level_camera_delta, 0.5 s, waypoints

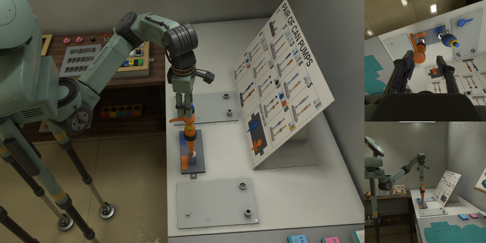R -36 745 690, 1 100 1, 23 -1 97, 54. Base. Camera 1053, -5 77 64, 100 7 0

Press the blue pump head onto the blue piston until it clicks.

R476519638499433500500
